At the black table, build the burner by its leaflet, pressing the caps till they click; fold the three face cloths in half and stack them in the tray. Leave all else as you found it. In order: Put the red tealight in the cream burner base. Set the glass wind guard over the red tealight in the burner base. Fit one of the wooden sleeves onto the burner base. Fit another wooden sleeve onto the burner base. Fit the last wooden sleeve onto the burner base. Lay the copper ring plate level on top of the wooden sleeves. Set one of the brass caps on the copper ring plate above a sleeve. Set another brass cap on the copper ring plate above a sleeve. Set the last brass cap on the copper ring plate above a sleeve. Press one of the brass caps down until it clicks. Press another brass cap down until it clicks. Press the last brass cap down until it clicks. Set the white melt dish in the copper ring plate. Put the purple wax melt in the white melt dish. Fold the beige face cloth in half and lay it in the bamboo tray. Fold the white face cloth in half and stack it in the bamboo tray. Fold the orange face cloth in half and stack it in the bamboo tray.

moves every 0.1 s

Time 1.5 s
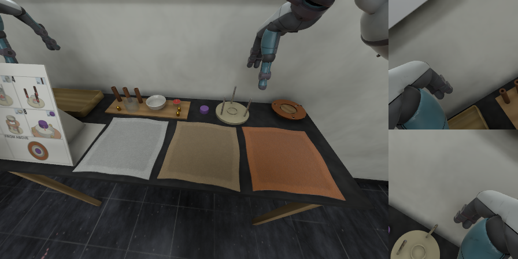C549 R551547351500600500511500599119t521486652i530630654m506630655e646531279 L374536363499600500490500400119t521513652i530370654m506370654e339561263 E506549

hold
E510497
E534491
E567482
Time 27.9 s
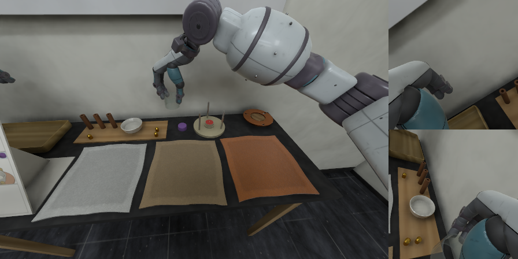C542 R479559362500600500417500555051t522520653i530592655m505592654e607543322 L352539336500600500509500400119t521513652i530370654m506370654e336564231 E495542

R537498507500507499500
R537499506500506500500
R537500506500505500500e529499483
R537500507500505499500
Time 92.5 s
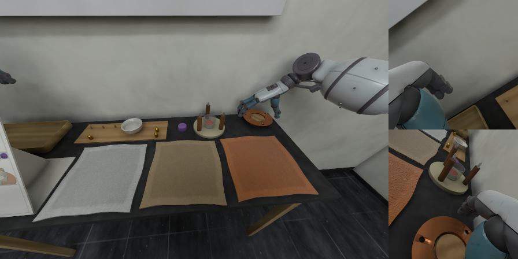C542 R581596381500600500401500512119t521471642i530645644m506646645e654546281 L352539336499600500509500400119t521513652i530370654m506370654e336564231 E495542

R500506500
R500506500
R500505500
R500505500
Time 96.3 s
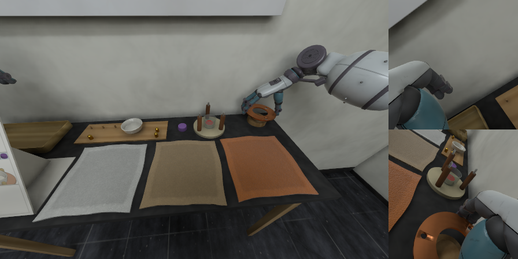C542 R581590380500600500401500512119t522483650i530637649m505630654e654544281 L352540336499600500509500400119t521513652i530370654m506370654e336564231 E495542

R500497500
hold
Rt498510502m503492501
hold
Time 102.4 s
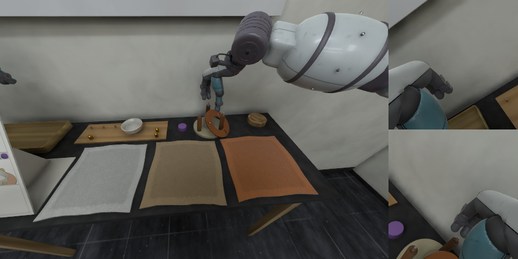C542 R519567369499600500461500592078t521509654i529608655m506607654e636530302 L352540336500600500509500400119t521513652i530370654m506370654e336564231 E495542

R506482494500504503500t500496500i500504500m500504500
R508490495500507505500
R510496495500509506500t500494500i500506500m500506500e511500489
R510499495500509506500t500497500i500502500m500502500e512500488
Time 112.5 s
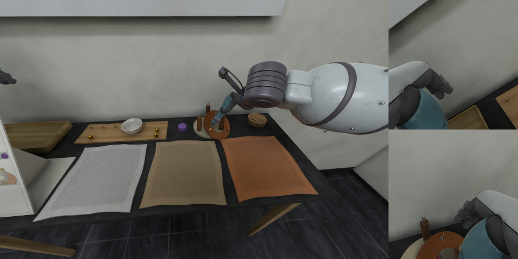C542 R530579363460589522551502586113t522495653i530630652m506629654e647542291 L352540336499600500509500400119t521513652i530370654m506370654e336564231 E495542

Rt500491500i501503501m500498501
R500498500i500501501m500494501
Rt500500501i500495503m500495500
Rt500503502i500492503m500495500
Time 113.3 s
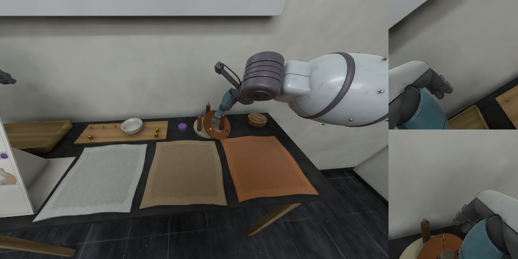C542 R529578363463591519551502586104t521497653i530623655m506618655e645540294 L352540336499600500509500400119t521513652i530370654m506370654e336564231 E495542

Rt500504500i500497500m500495500
Rt500505500i500496500m500495500
Ri500496500m500495500
Rt500504500m500495500
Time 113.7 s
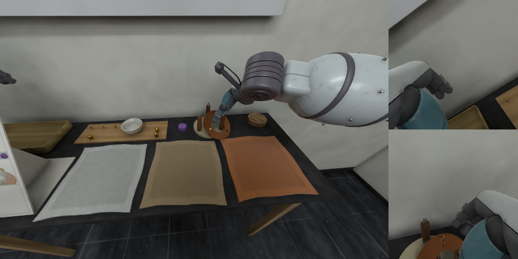C542 R529578363463591519551502586093t521502653i530618655m506612655e645540294 L352540336499600500509500400119t521513652i530370654m506370654e336564231 E495542

Rt500504500i500497500m500495500
Rt500504500i500496500m500495500
Rt500504500m500495500
Rt500504500i500497500m500495500
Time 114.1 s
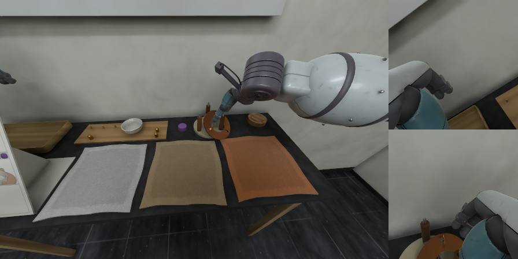C542 R529578363463591519551502586083t521506653i530614655m506606655e645540294 L352540336499600500509500400119t521513652i530370654m506370654e336564231 E495542

Rt500504500i500497500m500495500
Rt500504500i500497500m500495500
Rt500504500i500497500m500495500
Rt500504500i500496500m500495500
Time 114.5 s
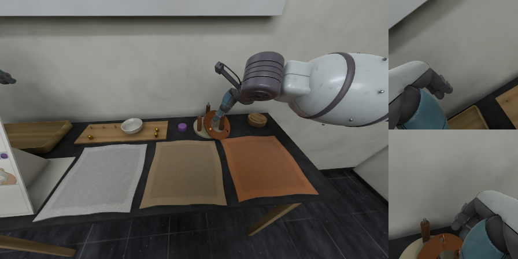C542 R529578363463591520551502586074t522511653i530610655m506599655e645540294 L352540336499600500509500400119t521513652i530370654m506370654e336564231 E495542

Rt500504500m499495500
Rt500504500i500496500m499495500
Rt500504500i500496500m500495500
Rt500504500i500496500m500495500
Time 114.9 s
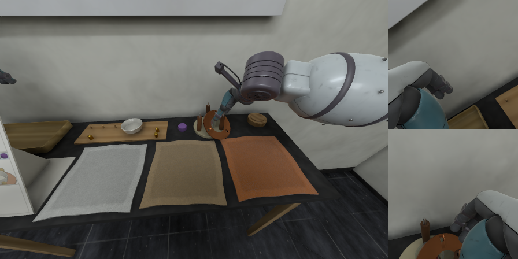C542 R529578363463591520551502586063t522516653i530605655m506593655e645540294 L352540336499600500509500400119t521513652i530370654m506370654e336564231 E495542

Rt500504500i500496500m500495500
Rt500504500i500496500m500495500
Rt500504500i500496500m500495500
Rt500504500i500496500m500495500
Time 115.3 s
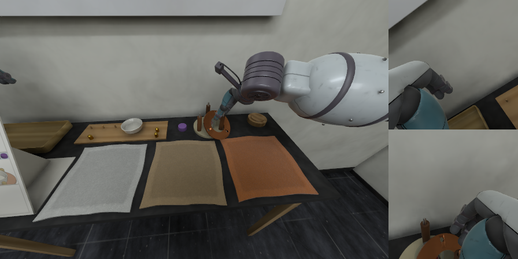C542 R529578363463591520551502586053t522520653i530601655m506587655e645540294 L352540336499600500509500400119t521513652i530370654m506370654e336564231 E495542

Rt500504500i500495500m500495500
Rt500504500i500495500m500495500
Rt500504500i500495500m500495500
Rt500504500i500494500m500495500
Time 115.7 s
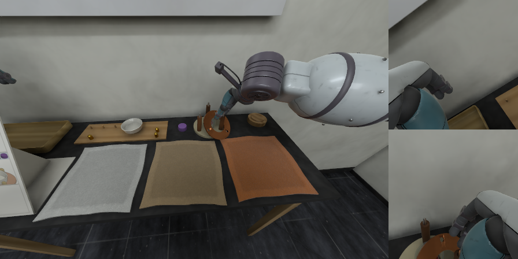C542 R529578363463591520551502586043t522524653i529595655m506581655e645540294 L352540336499600500509500400119t521513652i530370654m506370654e336564231 E495542

Rt500505500i500494500m500495500
Rt500505500i500494500m500495500
Rt500505500i500494500m500500499
Rt500505500i500494500
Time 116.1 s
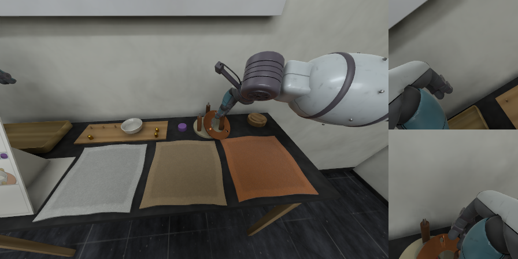C542 R529578363463591520551502586032t522530653i529588655m506578655e645540294 L352540336499600500509500400119t521513652i530370654m506370654e336564231 E495542

Rt500505500i500494500
Rt500505500i500494500
Rt500505500i500494500m500501501
Rt499505500i500494500
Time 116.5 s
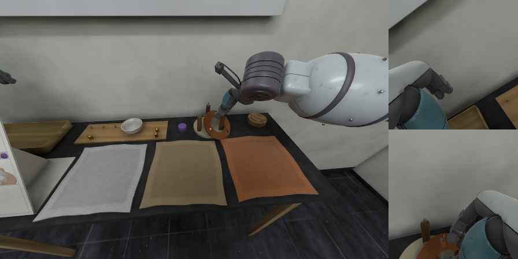C542 R529578363463591520551502586023t522536654i529580655m506579654e645540294 L352540336499600500509500400119t521513652i530370654m506370654e336564231 E495542

Rt499505500i500493500
Rt500505500i500493500
Rt500505500i500493500
Rt500505500i500493500
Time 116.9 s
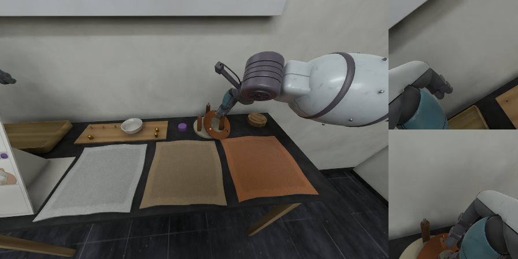C542 R529578363463591520551502586012t521543654i529571655m506580655e645540294 L352540336499600500509500400119t521513652i530370654m506370654e336564231 E495542

Rt500505500i500493500
Rt500505499i500495499
Rt500505499
Rt500505500
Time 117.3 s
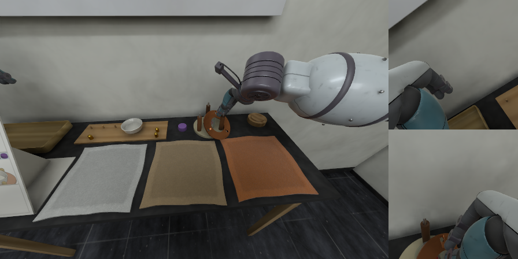C542 R529578363463591520551502586004t521548653i529565655m506580655e645540294 L352540336499600500509500400119t521513652i530370654m506370654e336564231 E495542

hold
Rt500501499i500498499m500498499
Rt500504498i500495499m500495499
Rt500503499i500496499m500496499
R500499500t500502499i500497499
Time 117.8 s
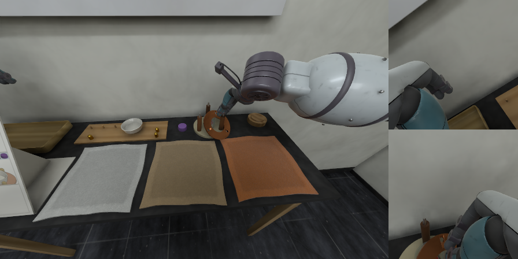C542 R529578363463591520551502586001t521550653i530565655m506578655e645540294 L352540336499600500509500400119t521513652i530370654m506370654e336564231 E495542

R501496499t500498500i500503500m500499500
R503492498t500496500i500507501m500495500
R504488497t500492500i500508499m500499500
R505486497t500495500i500505500m500497500
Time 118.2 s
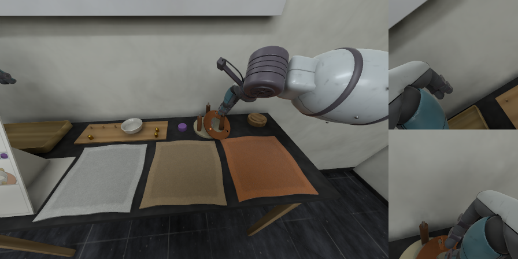C542 R530574362463591520551502586006t521546653i530570655m506574655e645539293 L352540336500600500509500400119t521513652i530370654m506370654e336564231 E495542

R505487497500501500500t500494500i500506500m500502500
R504490497500502500500t500498500i500503500m500501500
R503493497500503501500t500495500i500505500m500505500
R502495496501504501500t500498500i500502500m500502500
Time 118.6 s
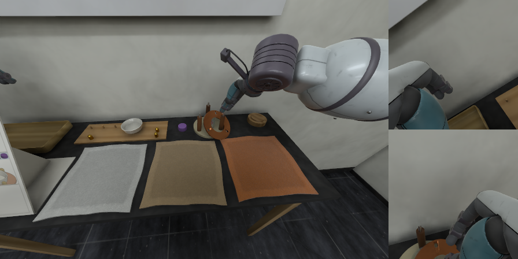C542 R532570361462590521553503585015t521540653i530576654m506576654e646537292 L352540336500600500509500400119t521513652i530370654m506370654e336564231 E495542

R502498496501505502500t500495500i500505500m500504500
R502501496501506502500t501498500i500502500m500502500
R502502496501506502500t501495500i500505500m500505500
R501502495501506502500t500498500i500502500m500502500e497498502
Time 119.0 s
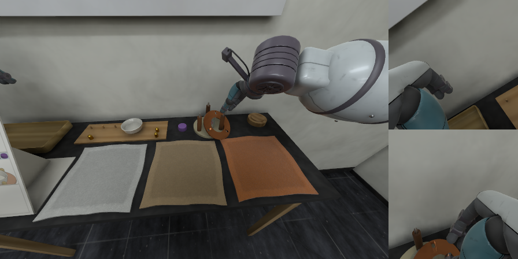C542 R533570359462589526560503580024t521536653i530580655m506580654e646538292 L352540336499600500509500400119t521513652i530370654m506370654e336564231 E495542

R501502495501506502500t500495500i500505500m500505500
R501501495501506501500t500498500i500502500m500502500
R502502495501506501500t500495500i500505500m500505500
R501502496501506502500t500498500i500502500m500502500
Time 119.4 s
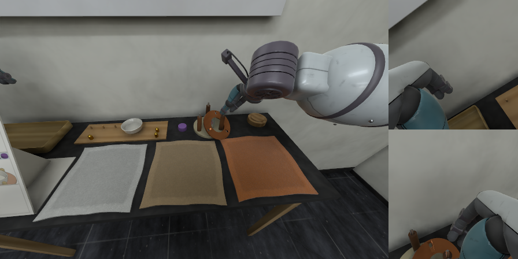C542 R534570357462587531567503574032t521532653i530584655m505585655e646538293 L352540336499600500509500400119t521513652i530370654m506370654e336564231 E495542

R501502496501507502500t500495500i500505500m500504500
R501502495501507502500t500498500i500502500m500502500
R501502495500506502500t500495500i500505500m500505500
R501502495500506502500t500498500i500502500m500502500
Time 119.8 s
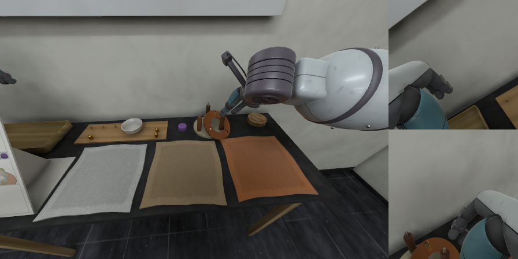C542 R534571356462586535573504568039t521529653i530588655m505588655e644539294 L352540336499600500509500400119t521513652i530370654m506370654e336564231 E495542

R501502495501506502500t500495500i500504500m500504500
R501502496501506501500t500497500i500501500m500502500
R501502496501506501500t500495500i500504500m500505500
R501502496501506502500t500498500i500502500m500502500e498499503
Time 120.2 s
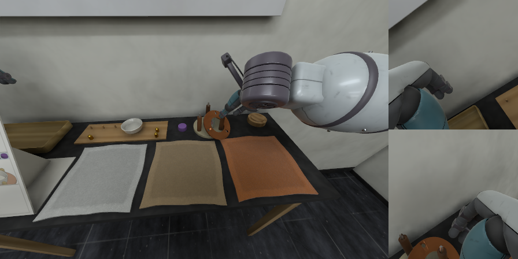C542 R535572354464584540580505560049t521523653i530592655m505593655e643540296 L352540336499600500509500400119t521513652i530370654m506370654e336564231 E495542

R501503497501506502500t500495500i500505500m500504500
R500504497501505501500t501498501i500502500m500501500
R498506499500504501500t501495501i500505500m500504500
R497507500500503501500t500498500i500501500m500502500
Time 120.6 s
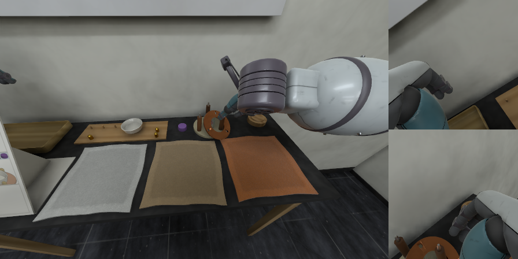C542 R535573353465583544583507555056t521520653i530596655m505596655e641541298 L352539336499600500509500400119t521513652i530370654m506370654e336564231 E495542

R497509501500503501500t500496500i500504500m500505500
R497511502t500499500i500501500m500501500
R496512504500501500500t500496500i500504500m501504500
R495513505t500498500i500502500m501501500
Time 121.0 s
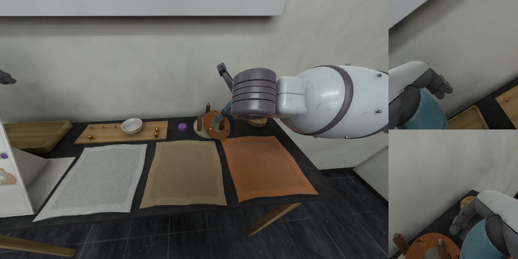C542 R533578354465582545585508552063t521516653i530600655m506600655e639543299 L352539336499600500509500400119t521513652i530370654m506370654e336564231 E495542

R494514506t500495500i500505500m500505500
R494514506t500498500i500502500m500501500e494504505
R494514506t500496500i500504500m500504500e494504505
R494513505t500498500i500502500m500502500e493504505
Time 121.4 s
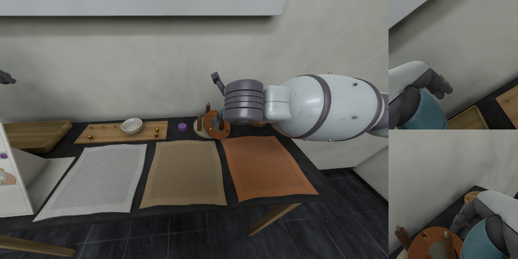C542 R531584356466582545585507551071t521512653i530604655m506603655e637546302 L352539336499600500509500400119t521513652i530370654m506370654e336564231 E495542

R495512505t500495500i500505500m500505500
R496509504t500493500i500507500m500507500
R497507502t500490500i500509500m500510500
R498504501t500489500i500510500m500511500
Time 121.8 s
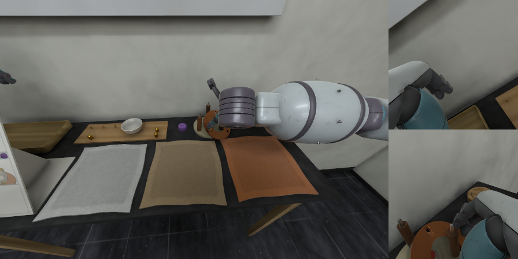C542 R529588358466582545585507551087t521505654i530612655m506612655e635548303 L352539336499600500509500400119t521513652i530370654m506370654e336564231 E495542

Rt500489500i500511500m500511500
Rt501487499i500507501m500511500
Rt501489498i500506500m500510500
Rt500490497i500510497m500510498
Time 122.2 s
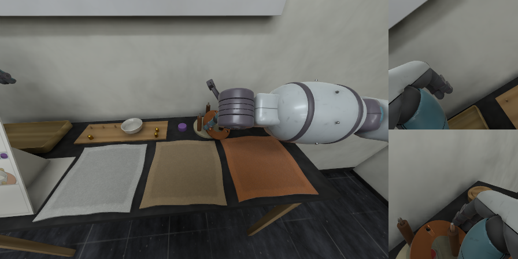C542 R529588358466582545585507551113t521491653i530623655m506624655e635548303 L352539336499600500509500400119t521513652i530370654m506370654e336564231 E495542

Rt500489496i500512495m500511496
Rt500490494i500513493m500511494
Rt500490494i500512493m500511493
Rt500490493i500512492m500511493e501495500
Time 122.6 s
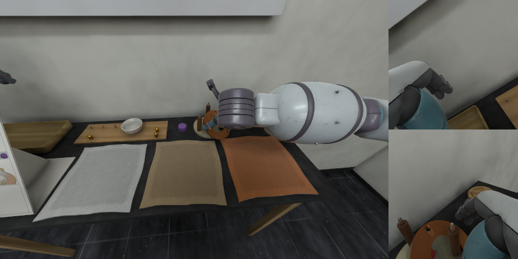C542 R529588358466582545585507551119t522478648i530636649m506638650e635548303 L352539336499600500509500400119t521513652i530370654m506370654e336564231 E495542

Rt500488493i500512492m500511492e500485501
R500500500t500489492i500510492m500510492e501478501
Re500476501
Re500475501
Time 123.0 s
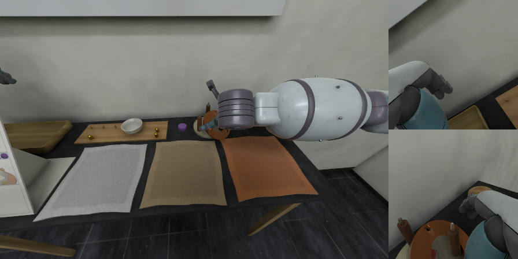C542 R529589358465582545585507552119t522463638i530651639m506652639e635540304 L352540336499600500509500400119t521513652i530370654m506370654e336564231 E495542

Re499475501
Re498475501
Re496475501
R500500500e495476501
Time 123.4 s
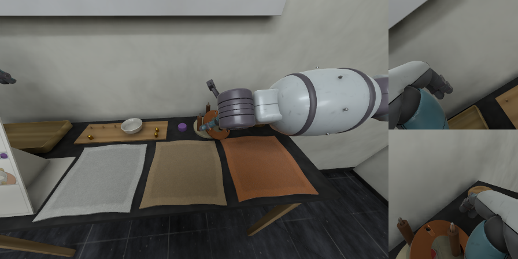C542 R529589358465582545585508551119t522463637i530652638m506653638e634529304 L352539336499600500509500400119t521513652i530370654m506370654e336564231 E495542

Re496475500
Re495476501
hold
hold
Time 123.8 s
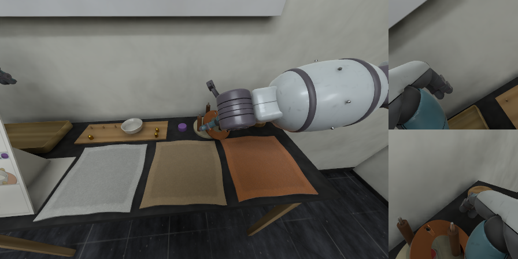C542 R529589358465582545585508551119t522463637i530652638m506653638e633521304 L352540336500600500509500400119t521513652i530370654m506370654e336564231 E495542

hold
hold
hold
hold
R500501501t500501501i500499500
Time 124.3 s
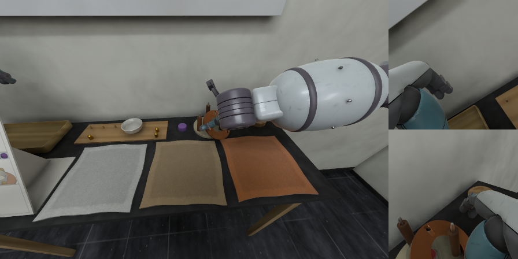C542 R529588358466582545585507551119t522463637i530652638m506653638e632521304 L352539336499600500509500400119t521513652i530370654m506370654e336564231 E495542

R499503502t500503502i499497501m500499500
R498504502t500501501i500499501m500498501
R497504502501500500500t500501501m500499500
R497504502t500504503i500498501m500498501
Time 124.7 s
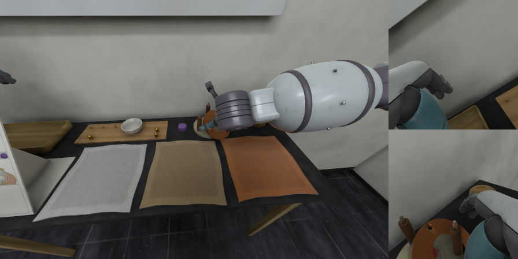C542 R528590359465582546585507552119t522465639i530651639m506652639e632522305 L352539336499600500509500400119t521513652i530370654m506370654e336564231 E495542

R498504502t500508505i500495502m500497501
R498504502
R498504502t499496498i500502499m500501500
R497504502t499496498
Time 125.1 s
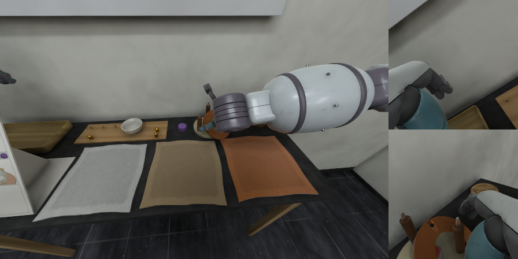C542 R527592360466582546585507551119t522468641i530648640m506650640e630523306 L352539336499600500509500400119t521513652i530370654m506370654e336564231 E495542

R497504502500500499500t499499500i500501500m500501500
R498504502t500497498i500501500m500501500e494499504
R498504502i500501500e495499503
R498503502e497500502
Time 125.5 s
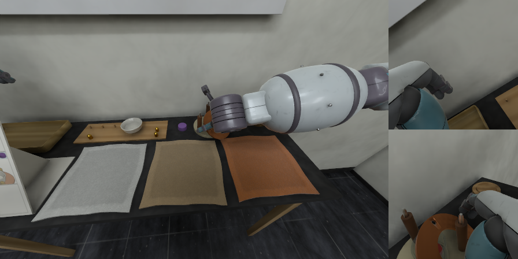C542 R526593361466582546586506551119t522464639i530650639m506652640e629522307 L352539336500600500509500400119t521513652i530370654m506370654e336564231 E495542

R498503502
R498505501501500500500
R498505502
R498503502
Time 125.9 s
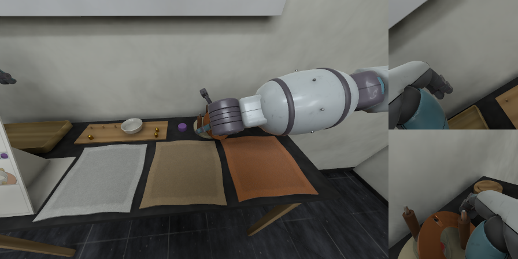C542 R525595362466582547586506552119t522464639i530650639m506652640e628524309 L352540336499600500509500400119t521513652i530370654m506370654e336564231 E495542

hold
R500500500
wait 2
Rt500504502i500497503m500497503
Rt500505503i500496504m500495504
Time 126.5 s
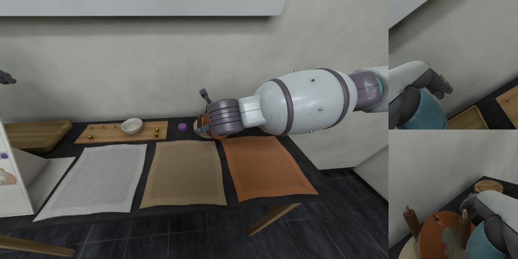C542 R525595362466582547586506552119t522464639i530650639m506652640e627524309 L352540336499600500509500400119t521513652i530370654m506370654e336564231 E495542

Ri500495504m500495504
Ri500494504m500495504
Ri500494504m500495504
Rt500501500i500495504m500495504
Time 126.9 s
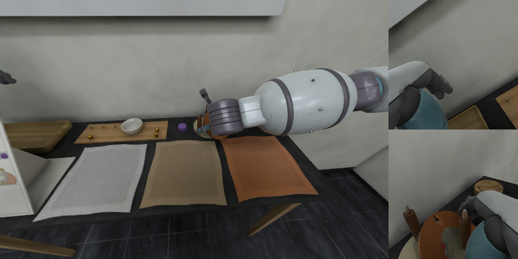C542 R525595362466582547586506552119t522470642i530643645m506644646e627524309 L352540336499600500509500400119t521513652i530370654m506370654e336564231 E495542

Rt500503501i500495503m500495503
Rt500504503i500499500m500495504
Rt500504503i500501499m500495503
Rt500504503i500501499m500495503
